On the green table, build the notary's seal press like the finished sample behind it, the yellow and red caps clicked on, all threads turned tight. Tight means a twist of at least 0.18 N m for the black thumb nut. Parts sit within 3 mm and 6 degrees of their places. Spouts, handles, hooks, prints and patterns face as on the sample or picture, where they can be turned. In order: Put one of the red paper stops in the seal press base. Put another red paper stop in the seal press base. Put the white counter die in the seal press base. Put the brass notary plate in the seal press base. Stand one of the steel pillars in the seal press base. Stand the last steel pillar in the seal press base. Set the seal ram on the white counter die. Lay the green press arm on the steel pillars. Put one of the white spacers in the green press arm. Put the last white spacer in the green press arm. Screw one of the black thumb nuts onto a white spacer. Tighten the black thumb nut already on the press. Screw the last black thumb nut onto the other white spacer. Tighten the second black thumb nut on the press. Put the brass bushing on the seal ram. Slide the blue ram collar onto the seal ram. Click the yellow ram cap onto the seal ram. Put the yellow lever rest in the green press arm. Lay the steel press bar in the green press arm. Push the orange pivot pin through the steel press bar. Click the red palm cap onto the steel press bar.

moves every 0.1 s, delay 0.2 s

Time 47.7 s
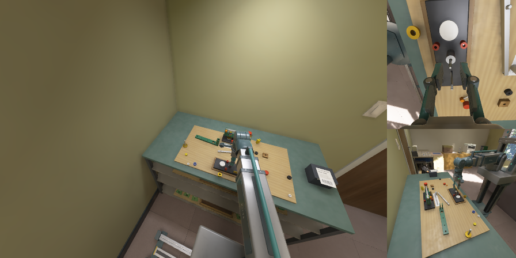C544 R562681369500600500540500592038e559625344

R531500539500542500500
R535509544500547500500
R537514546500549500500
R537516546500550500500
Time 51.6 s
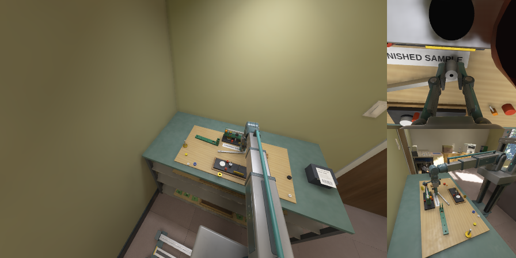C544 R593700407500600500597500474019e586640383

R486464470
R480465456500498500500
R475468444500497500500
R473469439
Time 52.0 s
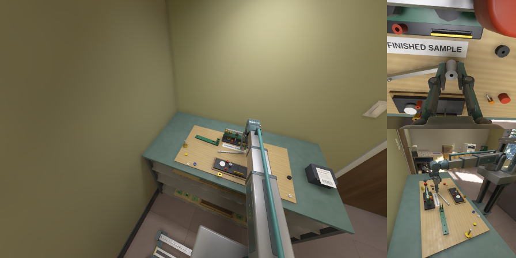C544 R590691402500600500597500475019e583631375

R472470437499497500500
R472471437499497500500
R473477439499497500500
R475483444500497500500
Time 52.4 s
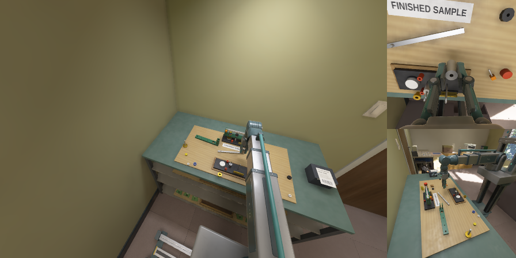C544 R582681383500600500597500478019e575623356

R480494456
R486502470
R492505483
hold
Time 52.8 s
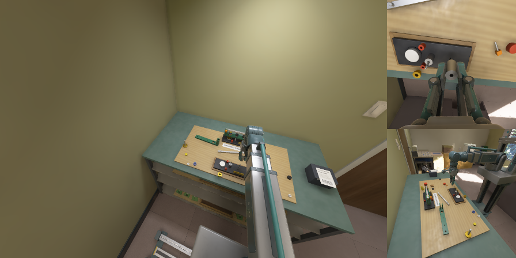C544 R575676367500600500598500481019e569621341

R499502497
hold
hold
hold
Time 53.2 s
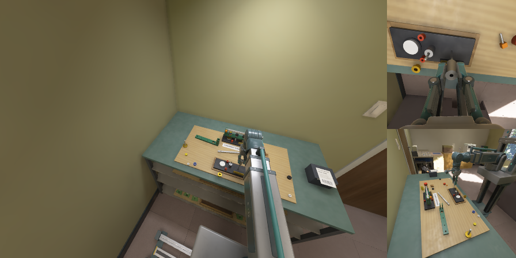C544 R574677364500600500598500481019e568622339

hold
R500502500
R500505500
R500508500
R500510500
R500514500
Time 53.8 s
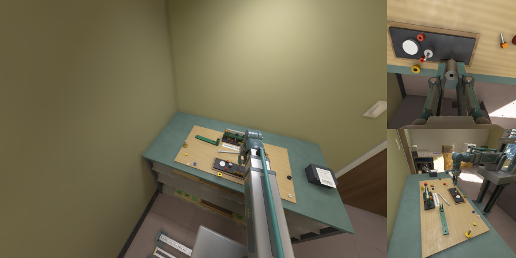C544 R574678364500600500598500481019e568623339

R500520500
R500527500
R500532500
R500533500
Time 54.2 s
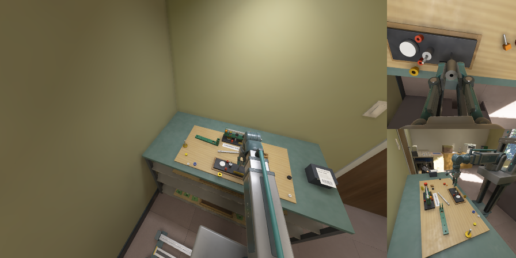C544 R574683364500600500598500481019e568627339

R500531500
R500524500
R500517500
R500509500
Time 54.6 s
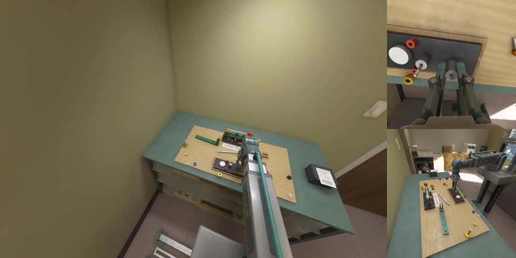C544 R574693364500600500598500481019e568635339

hold
hold
hold
hold
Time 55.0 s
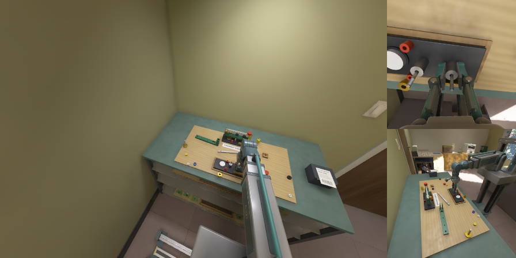C544 R574696364500600500598500481019e568637339

R500501500500500500511
hold
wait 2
R500499500
R500493500
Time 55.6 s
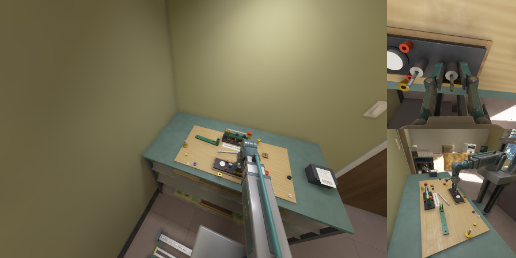C544 R574696364500600500598500481030e568637339

R500485500
R500469500
R499457500
R495453503
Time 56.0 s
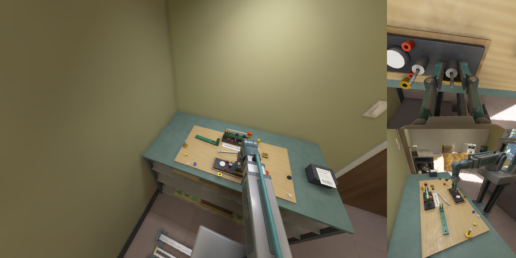C544 R574693364500600500598500481030e568634339

R488458507
R474471516
R460483524
R447492531
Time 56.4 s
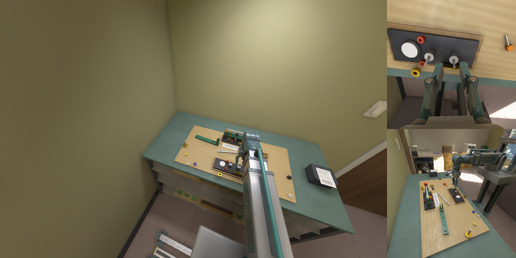C544 R571679366500600500598500481030e566623341

R440497536
R437500538
R435502539
R434503539
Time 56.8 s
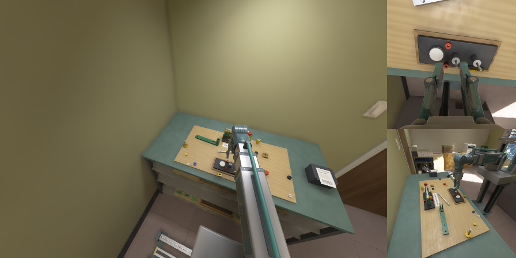C544 R554677376501600500598499481030e552622350

R434504539
R434504539
R435504539
R435504539
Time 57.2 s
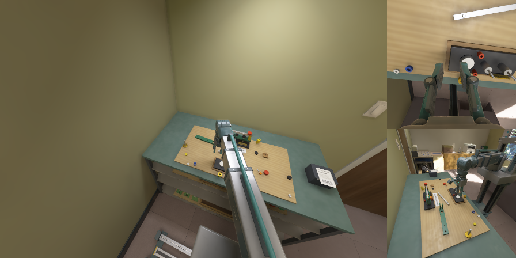C544 R533678388501600500598499481030e535622363

R435504539
R434504539
R434503539
R434503539
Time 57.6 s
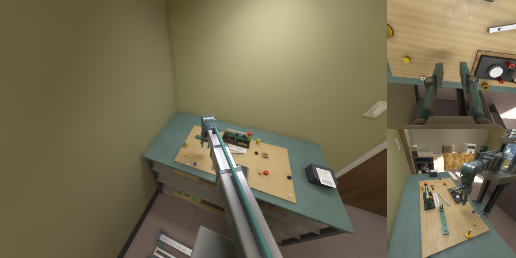C544 R513680400501600500598499481030e518623375

R435503538
R437504537
R442503535
R453503528
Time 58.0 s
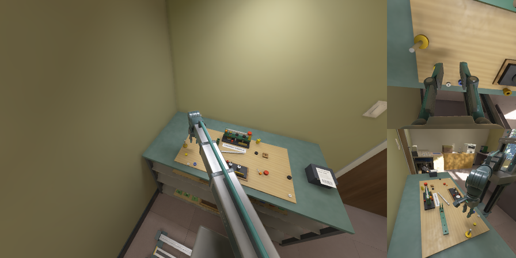C544 R493681411501600500598499481030e500624387

R466502520
R480501511
hold
R496500502
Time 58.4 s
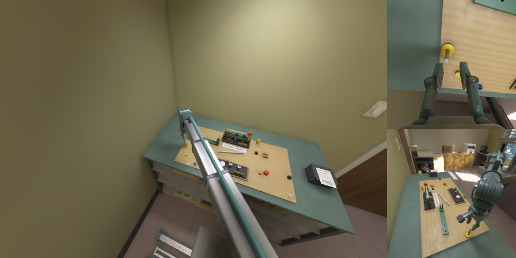C544 R481681419501600500598499481030e489625395

hold
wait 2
R500504500
R501510500
R501519500
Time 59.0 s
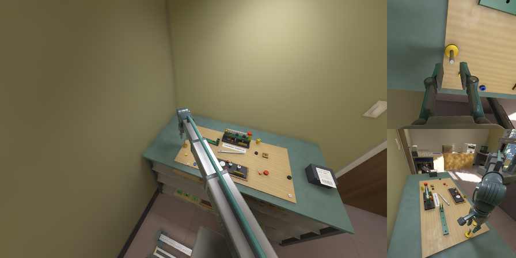C544 R479681419500600500598500481030e488625396

R501526500
R500529500
R500527500
R500522500
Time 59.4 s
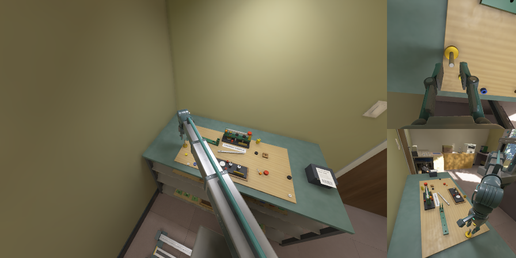C544 R480687419500600500598500481030e488631396

R500517500
hold
hold
R500502500
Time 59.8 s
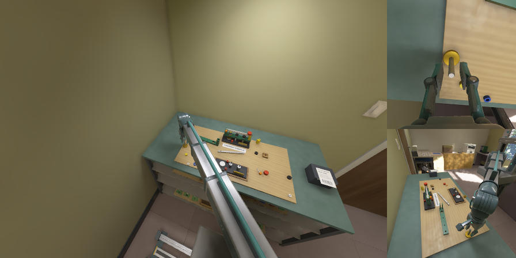C544 R480694419500600500598500481030e488636396

R500501500499500500470
hold
hold
hold
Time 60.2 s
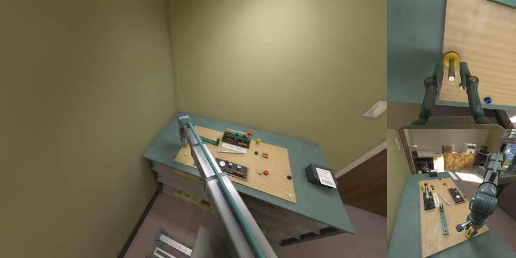C544 R480695419500600500598500481030e488636396

hold
hold
hold
hold
hold
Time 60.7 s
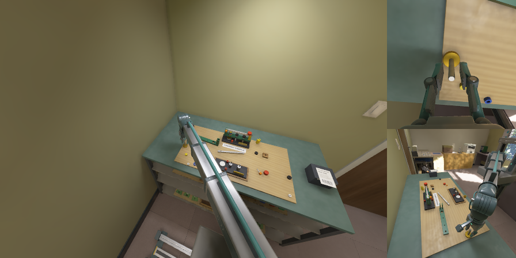C544 R480695419500600499598500481023e488636396

hold
hold
hold
R501494499
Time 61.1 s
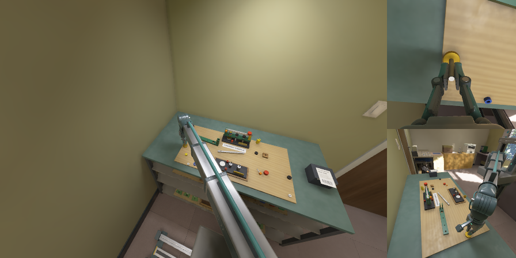C544 R480695419500600499598500481010e488636396

R503487498
R510481493
R519479487
R533481477
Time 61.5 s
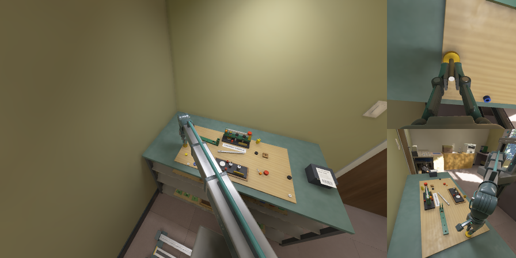C544 R481692419500600499598500481010e489634395

R545486469
R554490463
R558492460
R560492459
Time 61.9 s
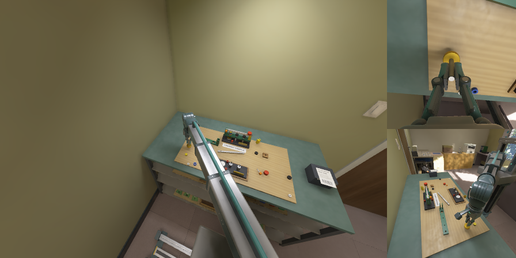C544 R492687411500600499598500481010e500630387

R560492459
R561492459
R561492459
R561493459
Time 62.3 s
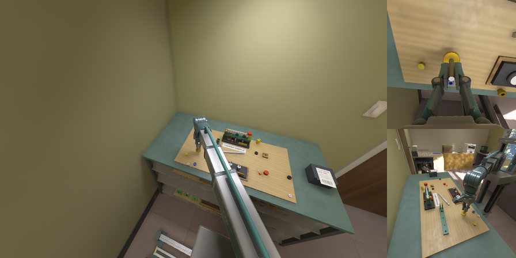C544 R511685398500600500598500481010e516628374

R561493459
R560493459
R559493459
R554496462
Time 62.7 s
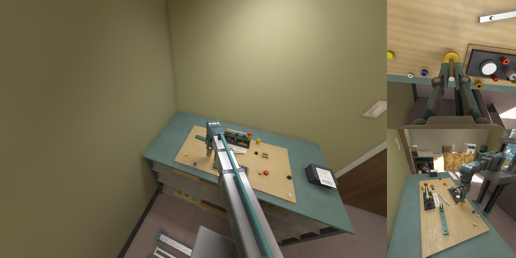C544 R530683386500600500598500481010e533626361

R547500468
R534506477
R521510485
R511510492
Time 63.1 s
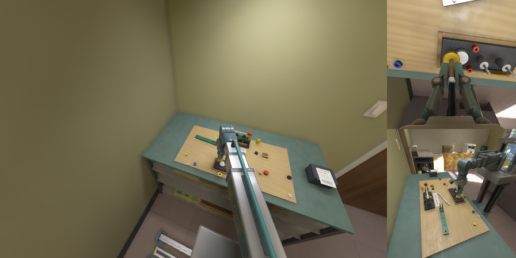C544 R545682375500600500598500481010e546626351

hold
hold
hold
hold
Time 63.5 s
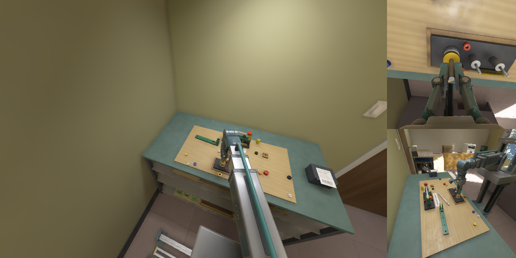C544 R548685373500600499598500481010e548628349

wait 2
R500502500
R500504500
R500506500
R500506500
hold
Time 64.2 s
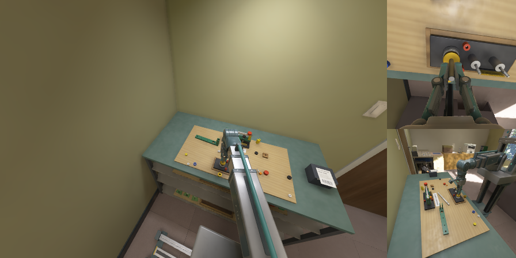C544 R548686373500600499598500481010e548629349

hold
hold
hold
R500501500500499500511
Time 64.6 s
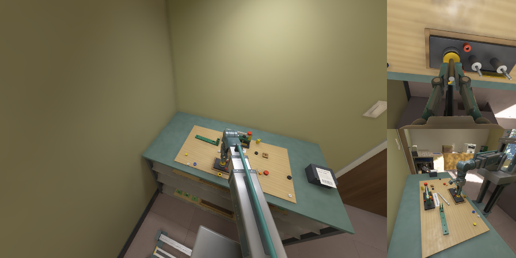C544 R548687373500600499598500481010e548629349

hold
hold
hold
hold
hold
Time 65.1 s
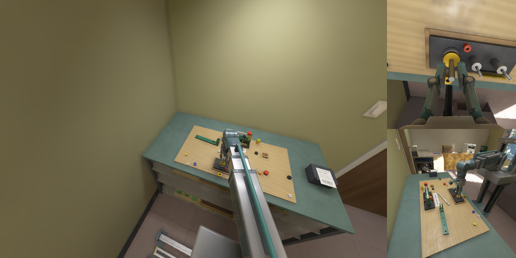C544 R548687373500600499598500482021e548630349

R500496500
R500490500
R500479501500500500530
R499468503500499500500
R496465511500494500500
R492472522500486500500
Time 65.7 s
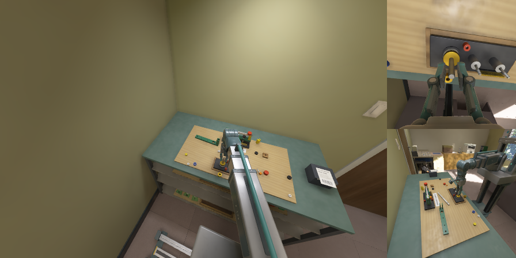C544 R548683374500600499598500482021e548625349

R488484537500477500500
R483497551500468500500
R479506561500461500500
R477512567500457500500
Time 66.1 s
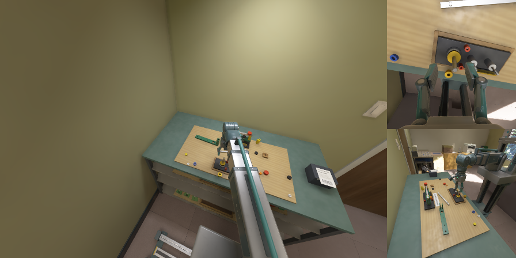C544 R546675381500600500600500497051e545620358

R477515570500456500500
R477516570500456500500
R477520569500456501500
R478524567500457501500
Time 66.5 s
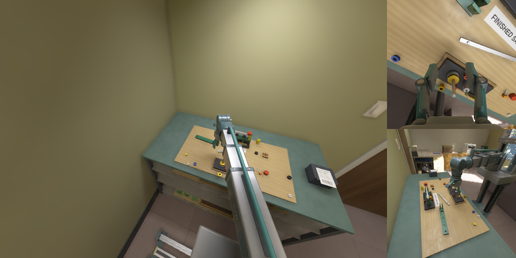C544 R539679401501600499591500541051e539623379

R479530562501460501500
R481536556501465500500
R484536545501471500500
R489530533501479500500
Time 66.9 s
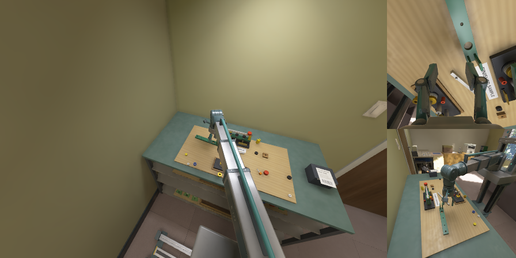C544 R532686421500600499565500576051e533630399

R493520521500486500500
R496510511
hold
R499502502
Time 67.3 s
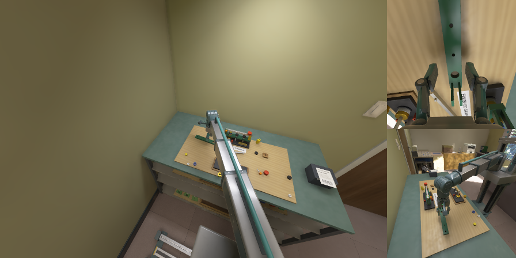C544 R528695432500600500546500589051e531637407

hold
hold
hold
R500504500
R500509500
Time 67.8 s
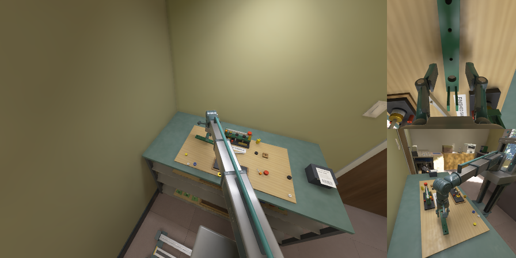C544 R528696433500600500544500590051e530637408

R500517500
R500521500
R500520500
R500516500
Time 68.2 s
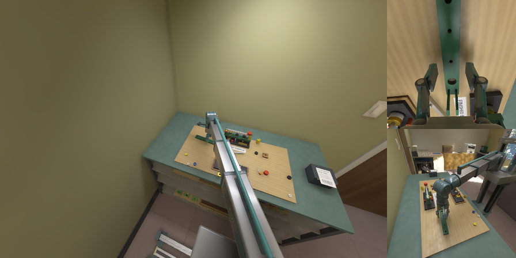C544 R528700432500600500544500590051e530641408

hold
hold
hold
R500500500500500500460
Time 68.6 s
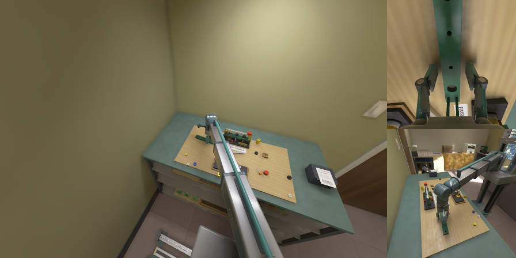C544 R528704433500600500544500590051e530644408

R500500500500500500460
R500500500500500500460
R500500500500500500460
R500500500500500500463
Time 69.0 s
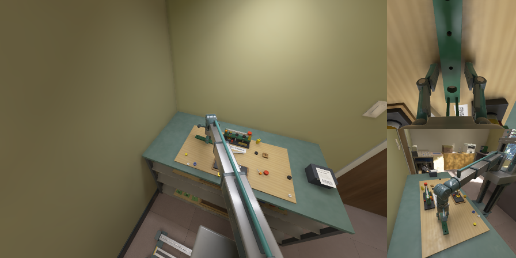C544 R528704433500600500544500590037e530644408

hold
hold
hold
R500494500
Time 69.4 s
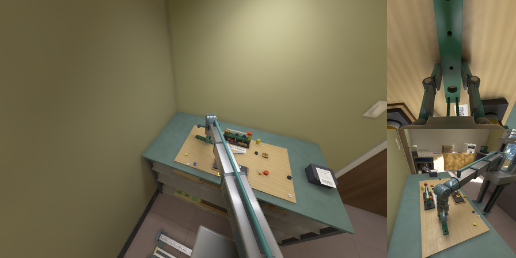C544 R528704432500600500544500590033e530644408

R500487499501502500500
R502479496501506500500
R504475491500512500500
R507475485500519500500
R509479481500526500500
